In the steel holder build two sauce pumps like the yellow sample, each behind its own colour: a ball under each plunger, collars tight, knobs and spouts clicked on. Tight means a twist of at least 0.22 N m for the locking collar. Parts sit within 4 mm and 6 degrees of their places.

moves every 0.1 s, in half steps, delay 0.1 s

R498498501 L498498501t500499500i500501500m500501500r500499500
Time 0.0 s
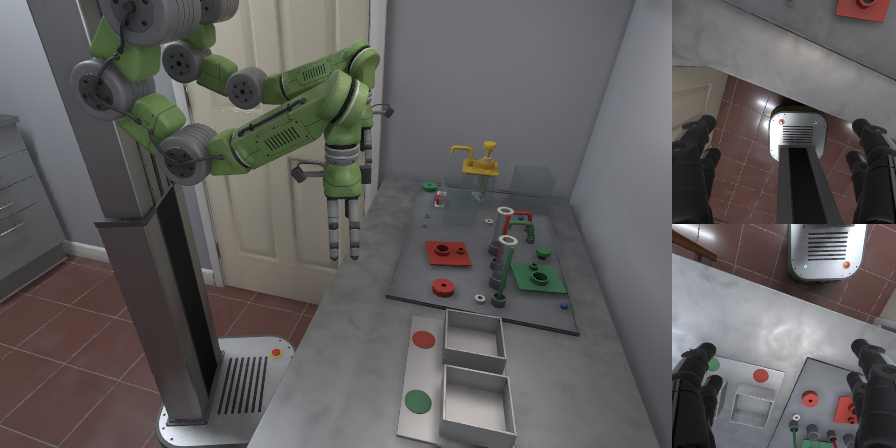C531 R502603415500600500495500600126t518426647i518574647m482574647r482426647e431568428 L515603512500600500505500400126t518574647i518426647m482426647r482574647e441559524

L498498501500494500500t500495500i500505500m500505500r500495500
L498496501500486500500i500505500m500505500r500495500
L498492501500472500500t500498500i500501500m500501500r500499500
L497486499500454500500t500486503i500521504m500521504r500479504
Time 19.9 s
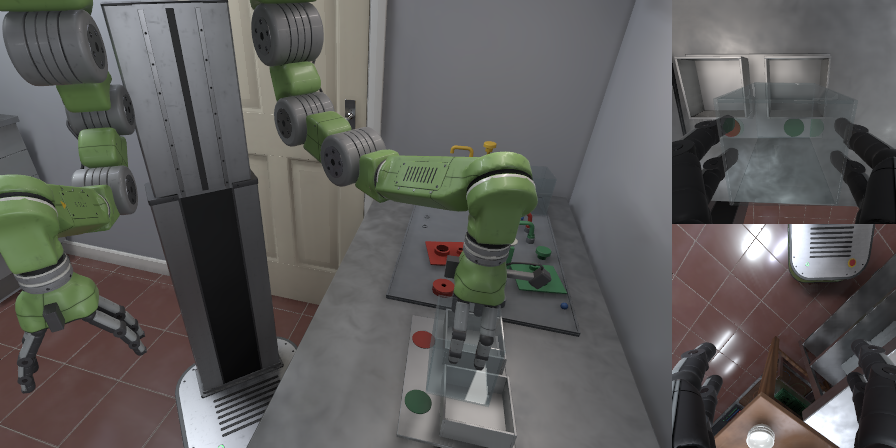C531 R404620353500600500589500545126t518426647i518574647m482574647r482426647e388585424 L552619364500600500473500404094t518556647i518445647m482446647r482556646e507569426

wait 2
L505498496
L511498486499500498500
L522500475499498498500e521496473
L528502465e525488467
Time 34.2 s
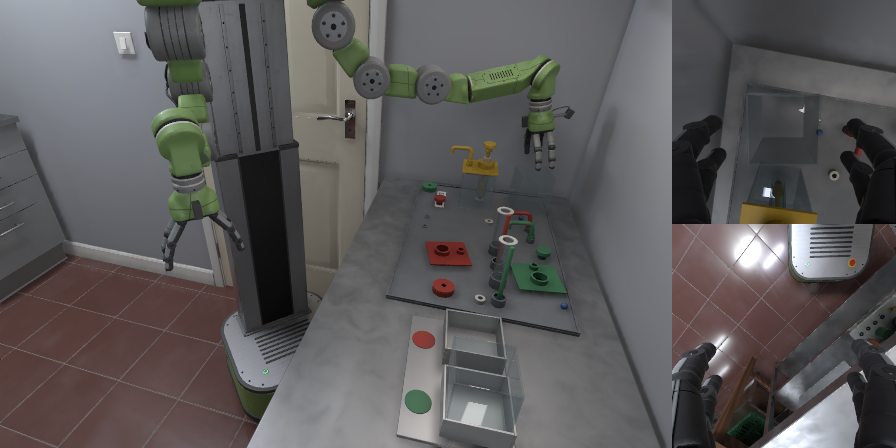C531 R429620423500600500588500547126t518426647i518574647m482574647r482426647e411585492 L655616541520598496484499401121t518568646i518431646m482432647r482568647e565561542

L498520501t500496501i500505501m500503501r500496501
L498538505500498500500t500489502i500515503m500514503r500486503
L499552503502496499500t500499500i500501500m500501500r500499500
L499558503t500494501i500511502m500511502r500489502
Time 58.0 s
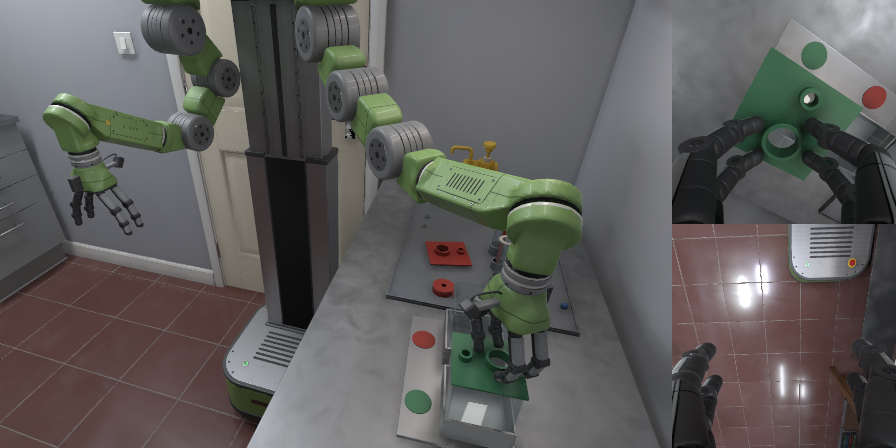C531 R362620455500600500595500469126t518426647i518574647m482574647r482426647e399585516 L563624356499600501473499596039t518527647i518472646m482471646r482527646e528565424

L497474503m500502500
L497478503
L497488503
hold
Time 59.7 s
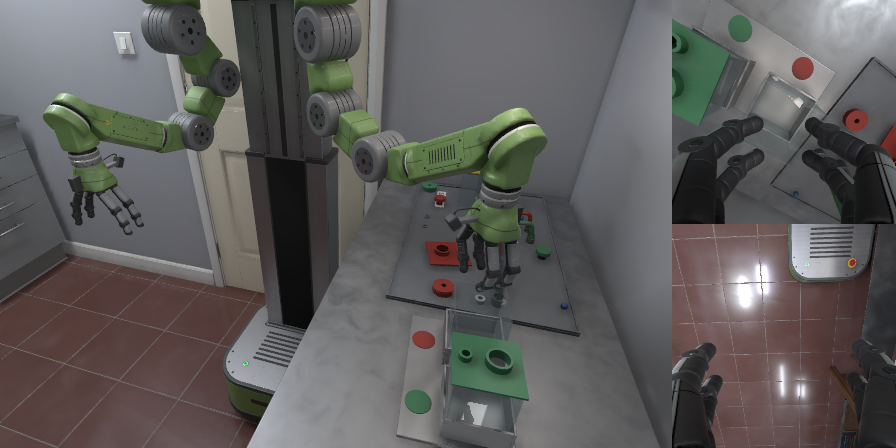C531 R362620455500600500595500469126t518426647i518574647m482574647r482426647e399585516 L566614395499600499474501597039t519528647i518472647m482472646r482527646e522580455

L507530637502502499500
L507536637504502498500
L506542635
L507548633503502501500
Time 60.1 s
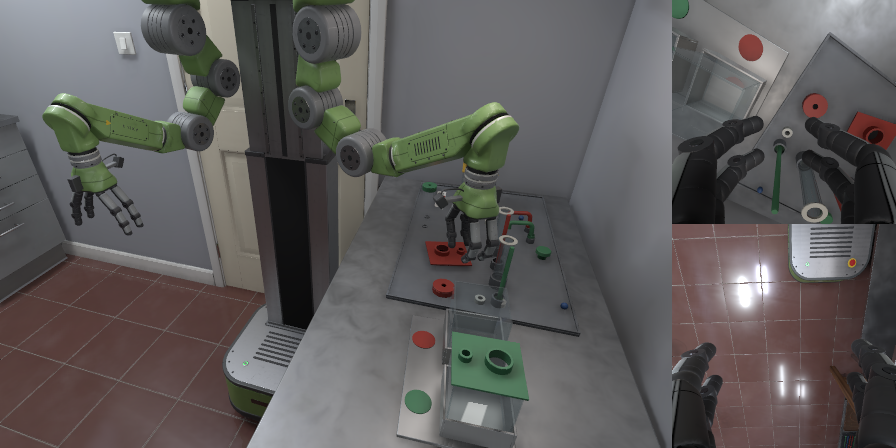C531 R362620455500600500595500469126t518426647i518574647m482574647r482426647e399585516 L568619422499600499476501597039t519528647i518472647m482472646r482527646e514585473

L507554628
L507556628503502501500
L506556626502504499500
L504550617
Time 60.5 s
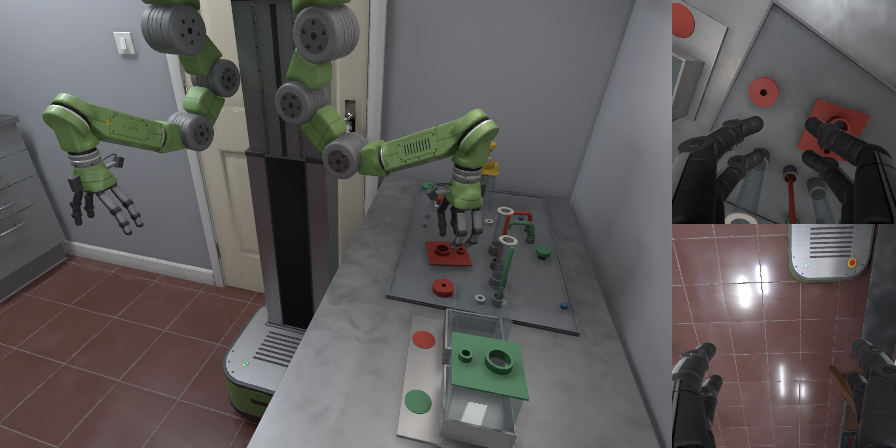C531 R362620455500600500595500469126t518426647i518574647m482574647r482426647e399585516 L570630452499600499477501597039t519528647i518472647m482472646r482527646e505591484

L504544601
L502532574
L503522545
L501510522
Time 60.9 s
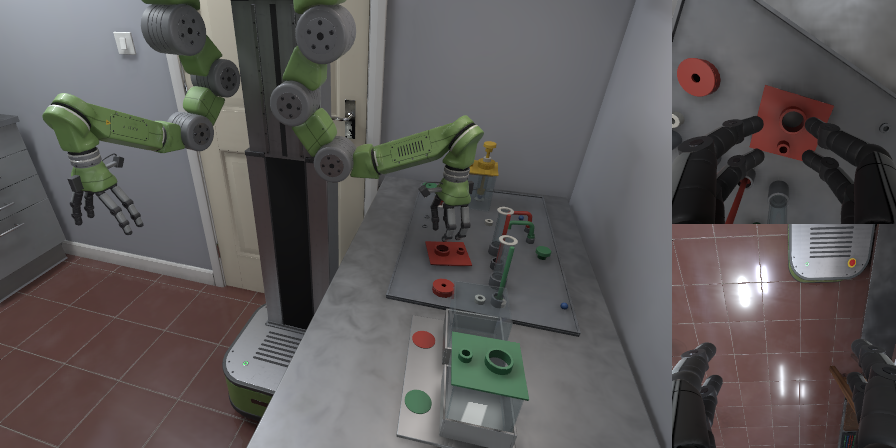C531 R362620455500600500595500469126t518426647i518574647m482574647r482426647e399585516 L571638471499600499479501598039t519528647i518472647m482472646r482527646e499595488

hold
hold
hold
hold
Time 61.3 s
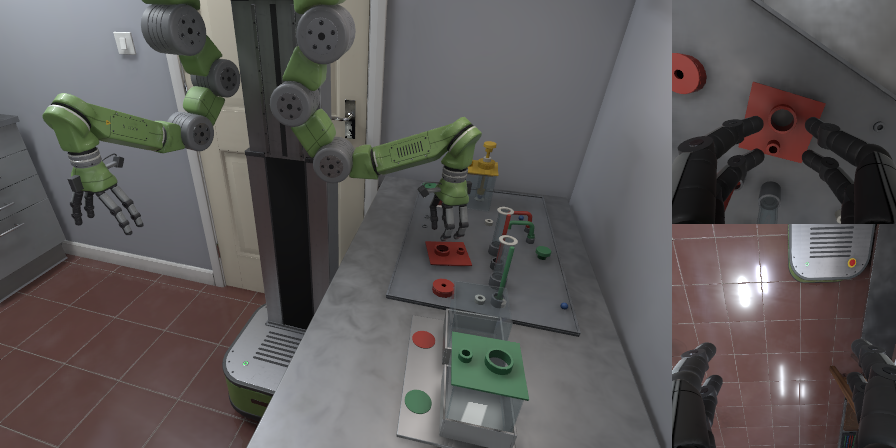C531 R362620455500600500595500469126t518426647i518574647m482574647r482426647e399585516 L571640475499600500479500598039t519528647i518472647m482472646r482527646e498596489

L501500502
hold
L500502500
hold
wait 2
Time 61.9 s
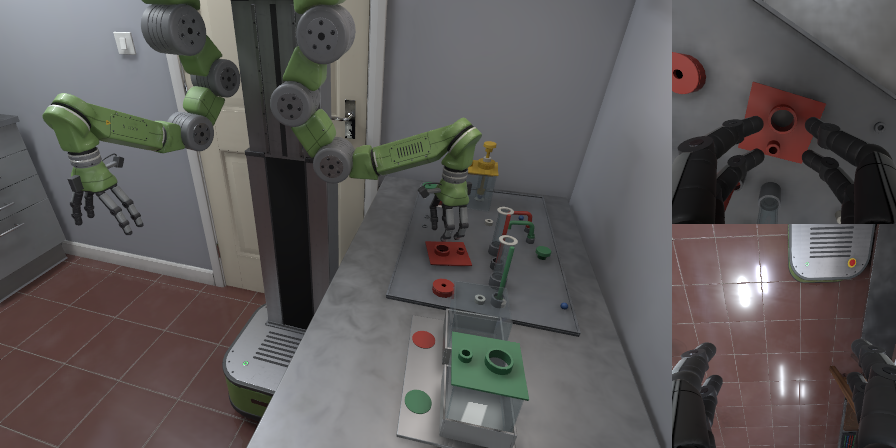C531 R362620455500600500595500469126t518426647i518574647m482574647r482426647e399585516 L571641475499600500479500598039t519528647i518472647m482472646r482527646e498596489

L501512502
L500526500500502500500
L500546500
L500556500501502497500
L498552501
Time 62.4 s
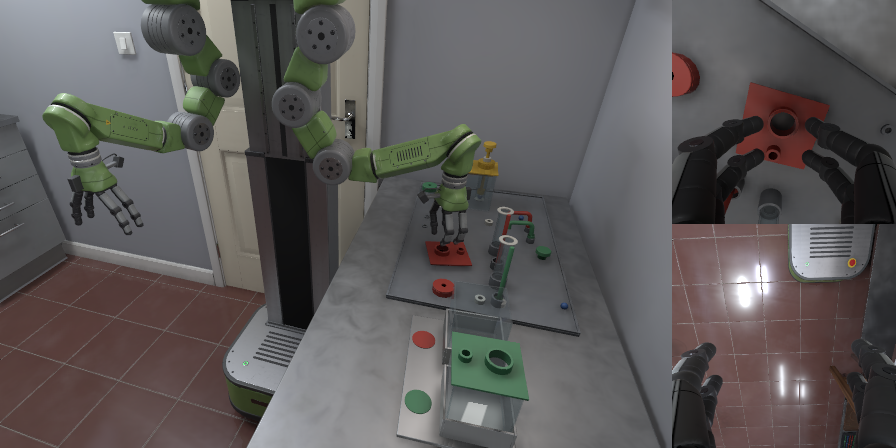C531 R362620455500600500595500469126t518426647i518574647m482574647r482426647e399585516 L572644475499600500480500598039t519528647i518472647m482472646r482527646e498598489

L500536500
L500520500
hold
hold
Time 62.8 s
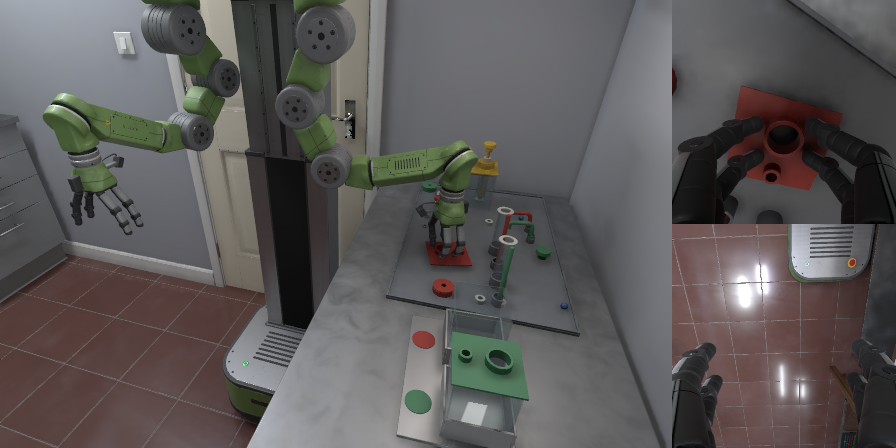C531 R362620455500600500595500469126t518426647i518574647m482574647r482426647e399585516 L572654474500600500480500598039t519528647i518472647m482472646r482527646e497600489

hold
Lt500494500i500505500m500505500r500495500
Lt500488500i500511500m500511500r500489500
Lt500487500i500512500m500512500r500489500
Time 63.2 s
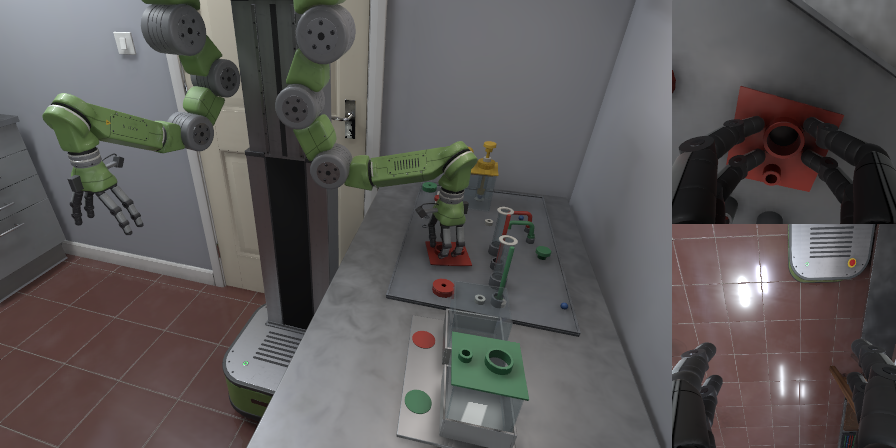C531 R362620455500600500595500469126t518426647i518574647m482574647r482426647e399585516 L572654474500600500480500598033t519524647i518475647m482475646r482525646e496600489

Lt500497500i500510500m500510500r500494500
Lt500494497i500509497m500505498r500495498
Lt500487494i500518492m500512494r500488494
Lt500486494r500487494
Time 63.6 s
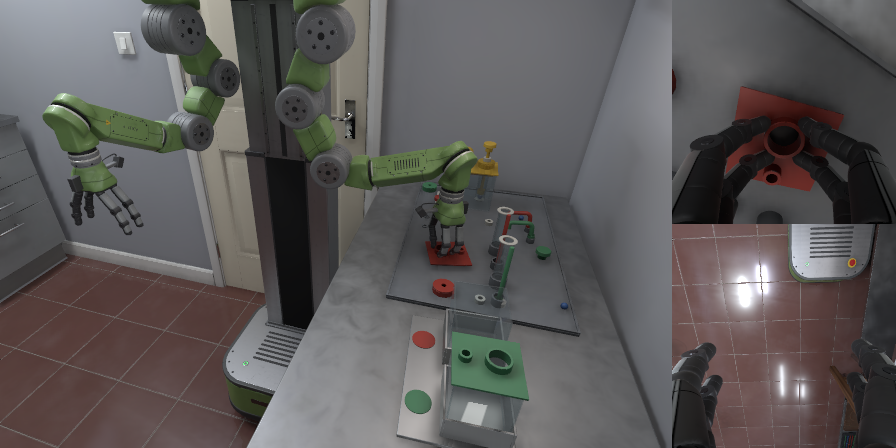C531 R362620455500600500595500469126t518426647i518574647m482574647r482426647e399585516 L571654474500600500480500598025t519520647i518480647m482484646r482516646e496600489

Lm500509496r500490496
Lm500507497r500492497
hold
L499492503m500508497
L499484503
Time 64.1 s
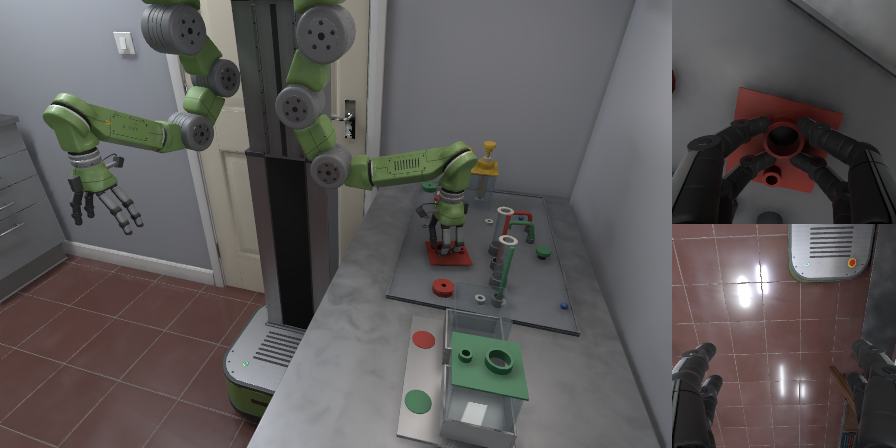C531 R362620455500600500595500469126t518426647i518574647m482574647r482426647e399585516 L572654474500600500480500598024t519519646i518479646m482485645r482514644e496600489

L499468498500514500500
L499452492500538500500
L497438473500564500500t499487494i500519492m500509496r500492497
L494434448500582500500t499485494i500521491m500511496r500489496
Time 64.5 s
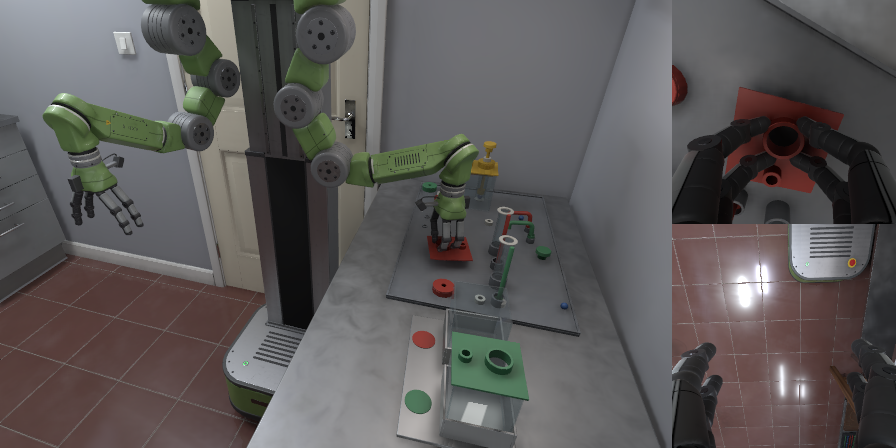C531 R362620455500600500595500469126t518426647i518574647m482574647r482426647e399585516 L572650474501600500487500599024t519519646i518479646m482485645r482514644e497598489

L491434427501592502500t499483493i500523490m500514494r500487495
L492434418501596502500i500524489r500486494
L493436416498596501500t500482492
L492436414498598501500
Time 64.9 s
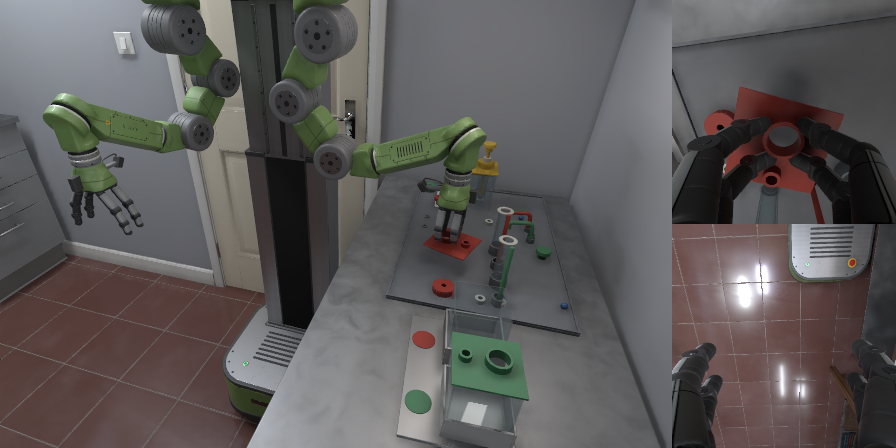C531 R362620455500600500595500469126t518426647i518574647m482574647r482426647e399585516 L570637463500600501544499590023t519519646i518480646m482486645r482513644e500592487

L490438415498598501500
L490442415498596501500
L491448412498596501500
L491454407500596500500t499483493r500488495
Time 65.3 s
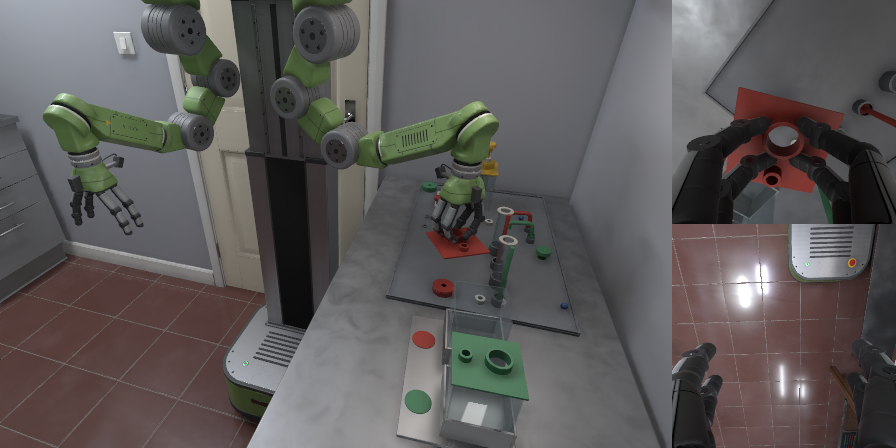C531 R362620455500600500595500469126t518426647i518574647m482574647r482426647e399585516 L568623442500600500594500533023t519518646i518480646m482486644r482513644e506583482

L491460406500596500500
L490468404498596501500
L491474401498596501500
L490478399498596501500
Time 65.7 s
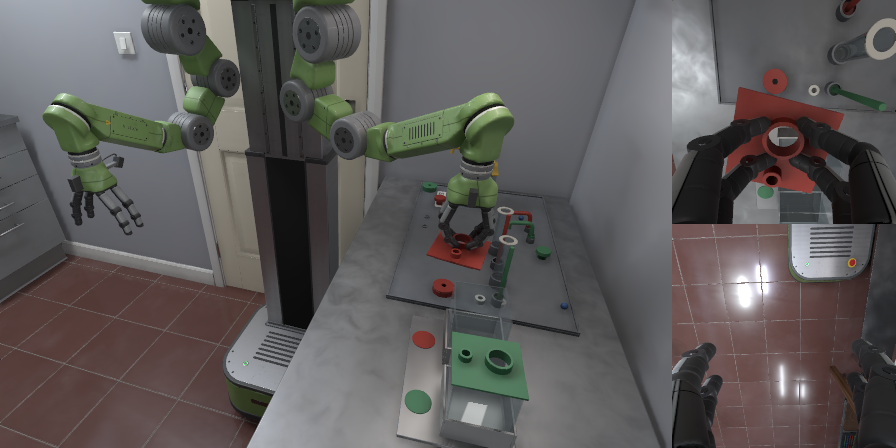C531 R362620455500600500595500469126t518426647i518574647m482574647r482426647e399585516 L565614423500600501594500465023t519519646i518480646m482486644r482513644e512574473

L490482399497596499500
L490486399496596500500
L490500415497592499500
L495518441497582499500
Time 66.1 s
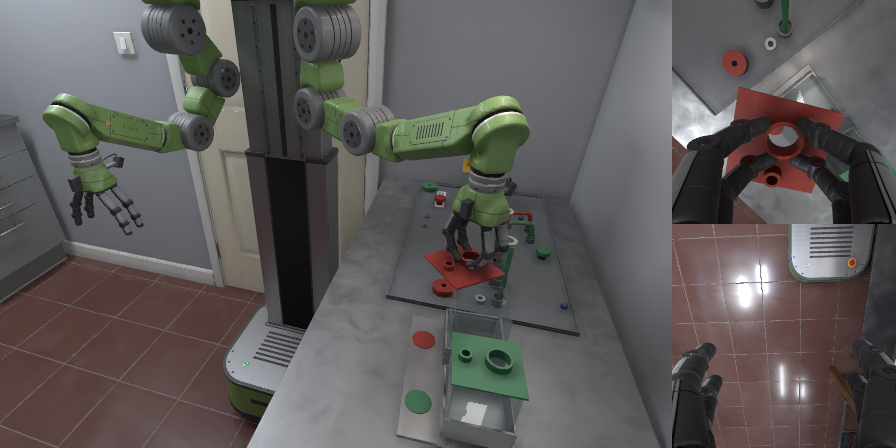C531 R362620455500600500595500469126t518426647i518574647m482574647r482426647e399585516 L563611404500600501558501418023t519519646i518480646m482486644r482513644e517567460

L497530469498564501500
L500528489498542501500e500504496
L500518500497524499500i501525489m501513495r501488496e499504503
L499508503e497504503
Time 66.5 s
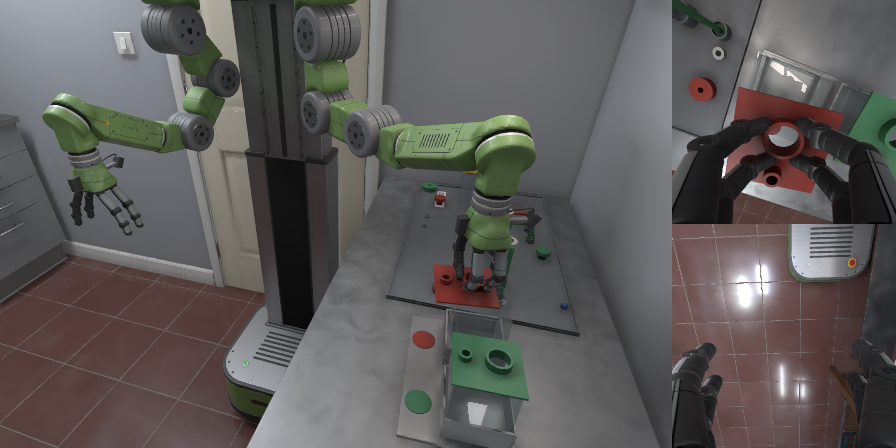C531 R362620454500600500595500469126t518426647i518574647m482574647r482426647e399585516 L562615392499600501508501400023t519519646i518480646m482486644r482513644e519566454

hold
hold
hold
L508500503498500501500
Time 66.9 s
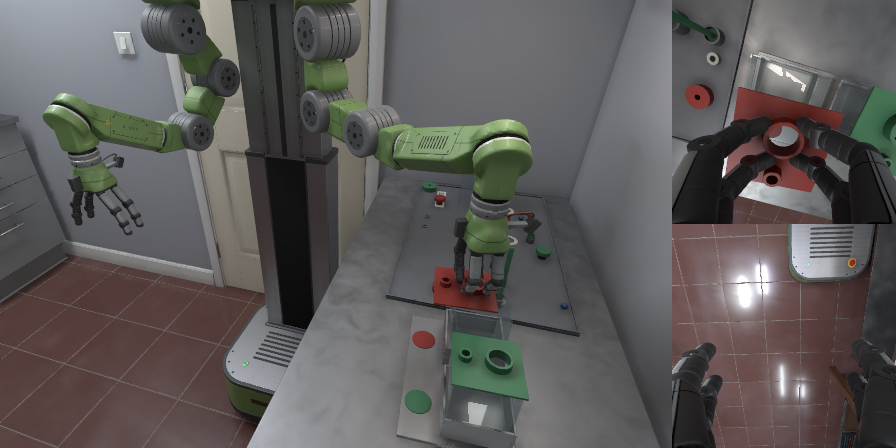C531 R362620455500600500595500469126t518426647i518574647m482574647r482426647e399585516 L562617392500600500501500400023t519519646i518480646m482486644r482513645e519566455

L520502504i501525488m501512495r501488495
L537504505498502501500i501525488m501512495r501488495
L545506504i501525488m501512495r501488495
L537512503497502499500i501525489m501512496r501488496
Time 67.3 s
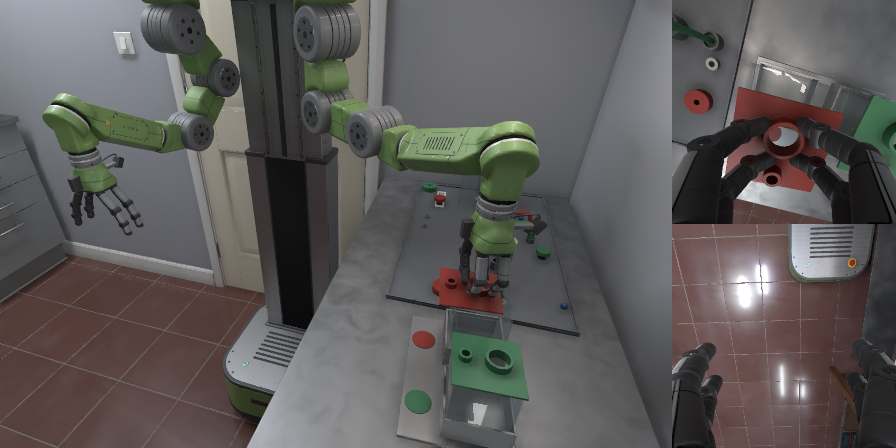C531 R362620455500600500595500469126t518426647i518574647m482574647r482426647e399585516 L566618392500600499500499400023t519519646i518480646m482486644r482513645e521566454

L521514502499502498500i501525489m501512495r501488495
L506514504i501525489m501512495r501488495
L499508503i501525489m501512495r501488495
L497508503i501525489m501512495r501488495
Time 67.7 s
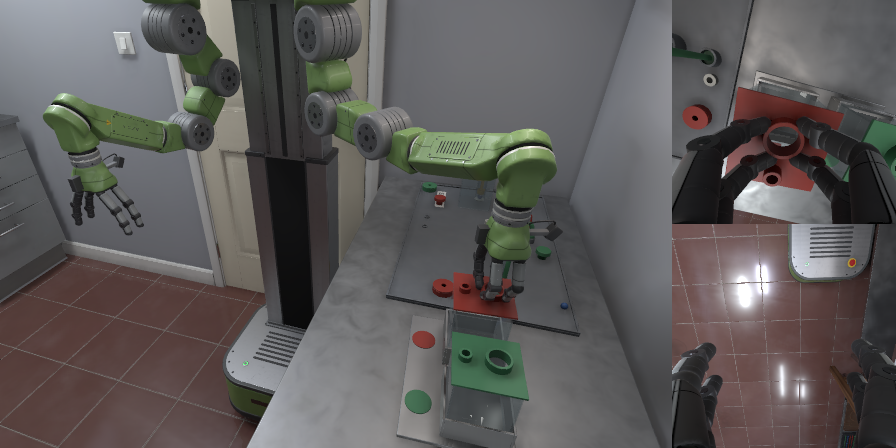C531 R362620454500600500595500469126t518426647i518574647m482574647r482426647e399585516 L572621392500600499499499400023t519519646i518480646m482486645r482513645e524567453

L499508503i501525489m501512495r501489495
L499508503i501525489m502512495r502489495
L499508503i501525489m502512496r502489496
Li501525489m502512496r502489496
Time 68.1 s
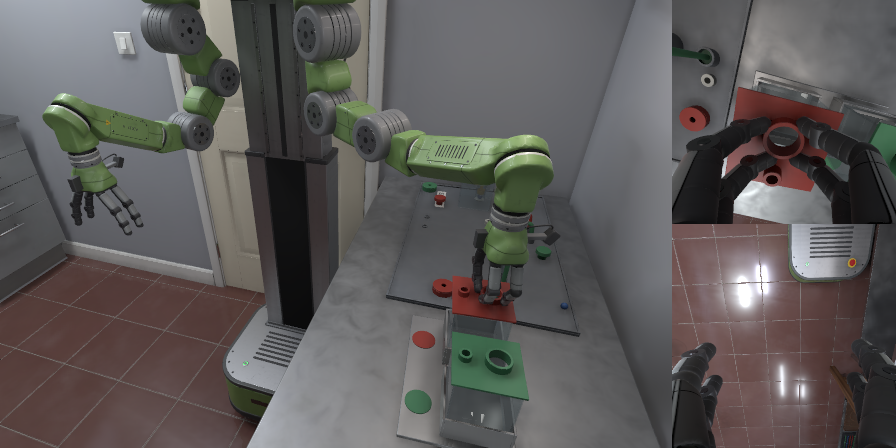C531 R362620455500600500595500469126t518426647i518574647m482574647r482426647e399585516 L571623392500600499499499400023t519519646i518480646m482486645r482513645e524568453

Li502525489m502512496r502489496
Li502525488m502512495r502489495
Li502525489m502512495r502489495
Li502525488m502512495r502489495
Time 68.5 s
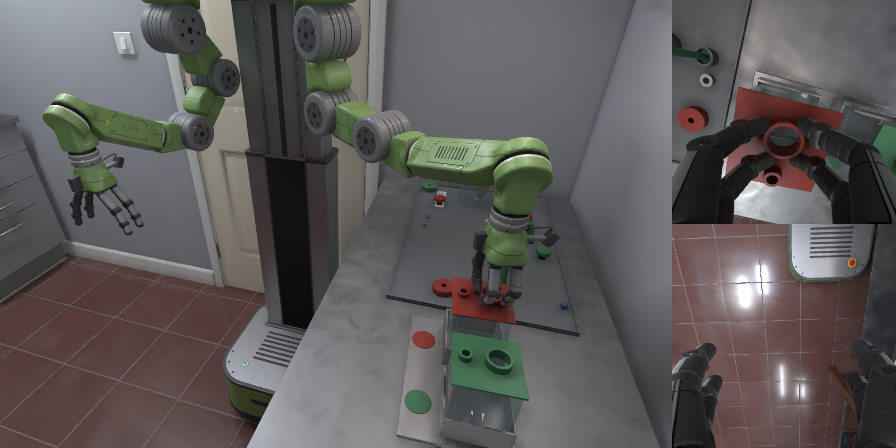C531 R362620455500600500595500469126t518426647i518574647m482574647r482426647e399585516 L571624392500600499499499400023t519519646i518480645m482486645r482513644e523568453

Li502525489m502512496r502489496
Lt498482492i502525489m502512495r502489496
Li502525489m502512495r502489496
Li502525488m502512495r502489495
Li502525489m502512495r502489496
Li502525489m502512495r502489496
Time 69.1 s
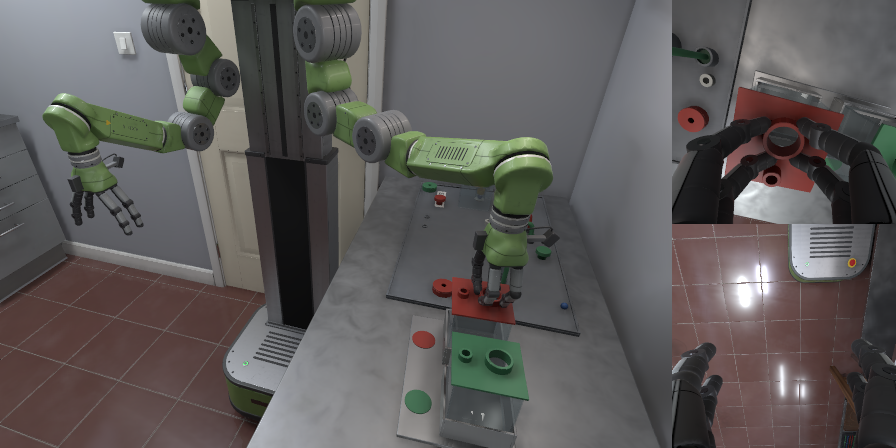C531 R362620455500600500595500469126t518426647i518574647m482574647r482426647e399585516 L571624392500600499499499400023t518519646i518480645m482486645r482513644e523568453

Li502525488m502512495r502489496
Lt500491497i501513495m501506498r501494498
Lt501500500i500501500m500501500r500499500
Lt500501500i500499500m500499500r500501500
Lt499501500i500499500m500499500r500502500
Lt499502500i500499500m500498500r500502500
Lt500502500i500498500m500497500r500503500
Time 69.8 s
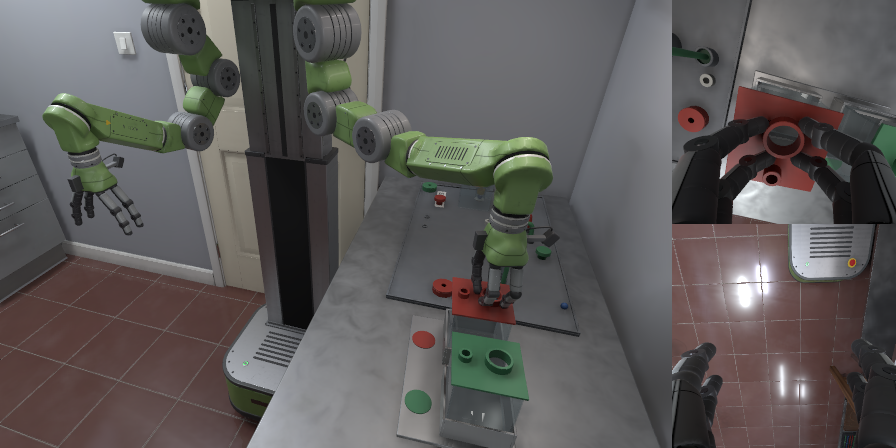C531 R362620455500600500595500469126t518426647i518574647m482574647r482426647e399585516 L571624392500600499499499400028t519521646i518477646m482484645r482515645e523568453

Lt500506500i500494500m500490501r500511501
Lt500506500i500493500m500489501r500511501
Lt500503500i500495500m500492501r500508501
hold
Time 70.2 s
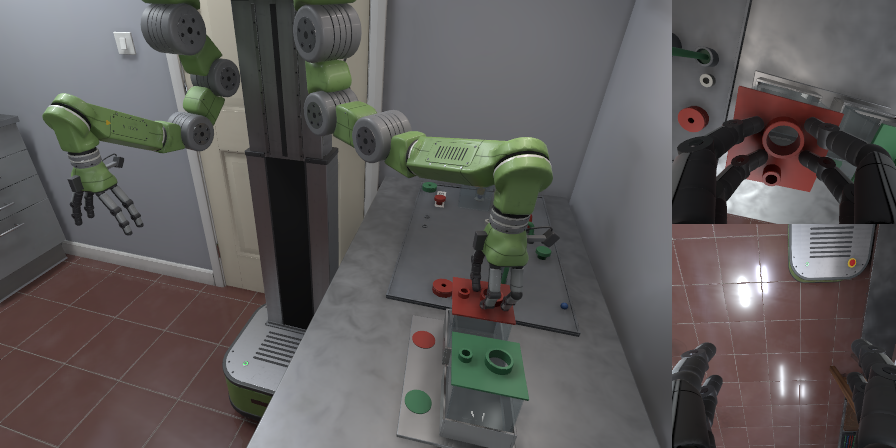C531 R362620455500600500595500469126t518426647i518574647m482574647r482426647e399585516 L571624392500600499499499400040t519528647i518472646m482475646r482525646e523568453

L499492503
L499484503i500501500
L499476503i500502500
L497474503
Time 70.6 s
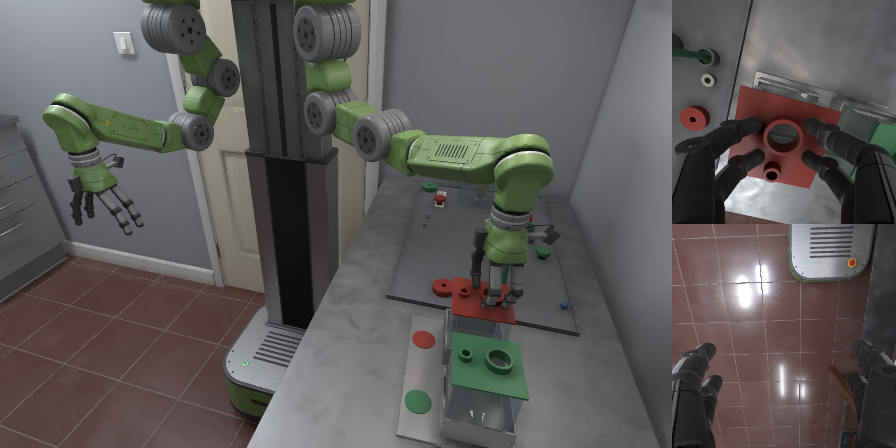C531 R362620455500600500595500469126t518426647i518574647m482574647r482426647e399585516 L571622392500600499499499400041t519527647i518471646m482473646r482527646e524568453

L499478503
hold
hold
hold
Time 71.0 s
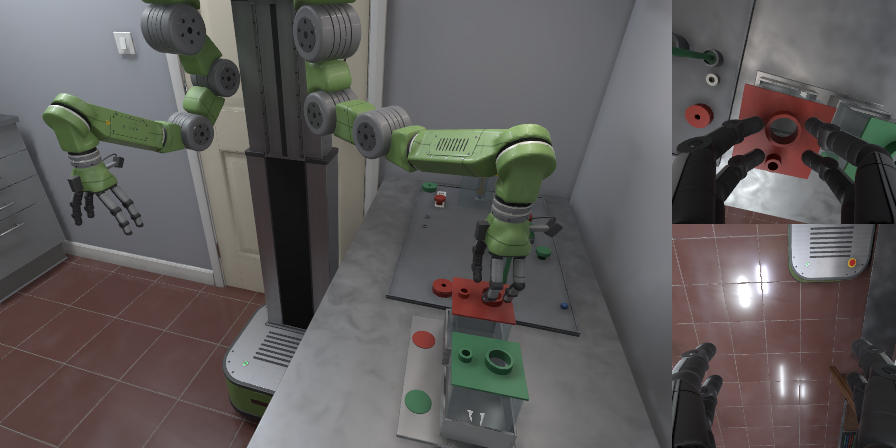C531 R362620455500600500595500469126t518426647i518574647m482574647r482426647e399585516 L571619393500600499499499400039t519527647i518472646m482473646r482527646e524566453

hold
L499484503500498500500
L501470508500494500500
L513454529500486500500
L525448555500478500500
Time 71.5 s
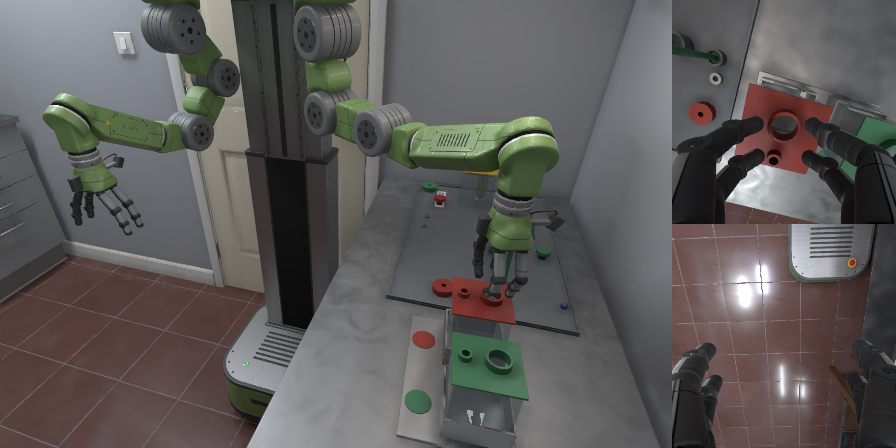C531 R362620454500600500595500469126t518426647i518574647m482574647r482426647e399585516 L572616393500600499502499400039t519527647i518472646m482473646r482527646e524565453

L539448583500472500500
L550454602500468500500
L557472613501466502500
L559490616503466501500
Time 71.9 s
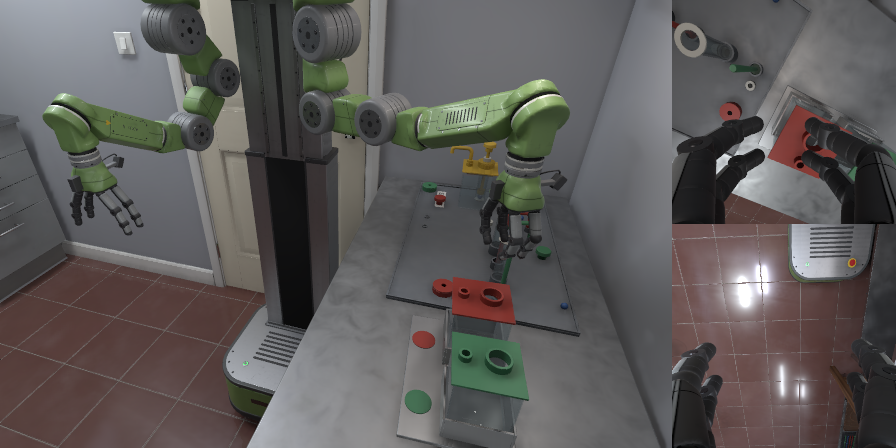C531 R362620455500600500595500469126t518426647i518574647m482574647r482426647e399585516 L581606410500600498522498403039t519527647i518472646m482473646r482527646e525561460

L558514614503466501500
L555534609503468501500e514528540
L548542597502472499500e511526534
L539538581502476499500e510520528
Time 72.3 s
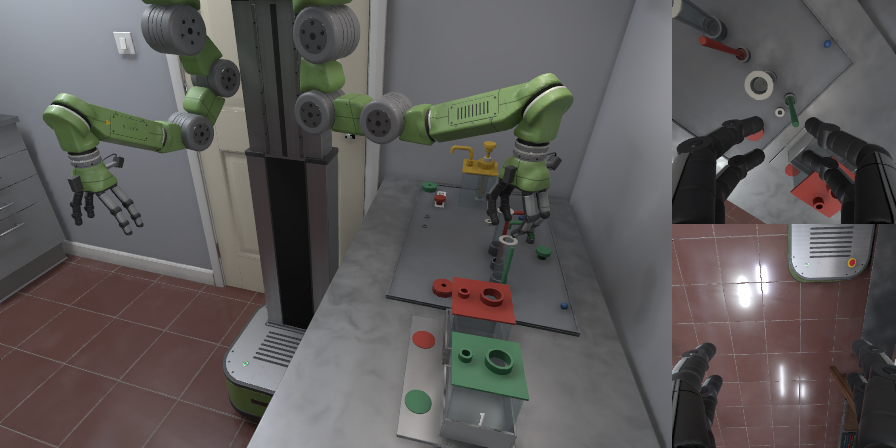C531 R362620455500600500595500469126t518426647i518574647m482574647r482426647e399585516 L592609430500600499542499409039t519527647i518472646m482473646r482527646e528564469

L528526558502482499500
L517518538502490499500
L506506519
hold
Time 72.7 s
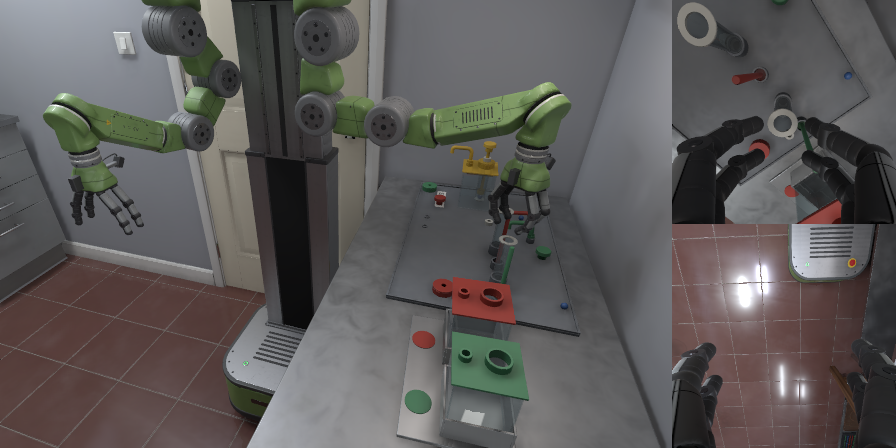C531 R362620455500600500595500469126t518426647i518574647m482574647r482426647e399586516 L599615443500600500554500416039t519527647i518472646m482473646r482527646e530567474

L498500501500500500500
hold
hold
L498510501
L496526502
